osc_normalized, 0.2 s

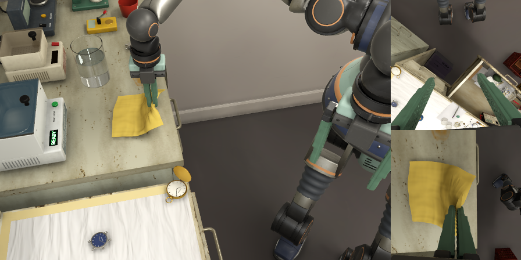R 298 -552 62, 0 0 -100, -58 82 0, 3. L 404 -74 268, 0 0 -100, 0 100 0, 80. Camera 807 -77 751, -54 -36 -76, -55 83 -1

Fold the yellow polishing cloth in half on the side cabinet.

[0.008, -0.015, 0.031, 0.000, 0.000, 0.000, 0.88, 0.000, 0.000, 0.000, 0.000, 0.000, 0.000, -1.00]
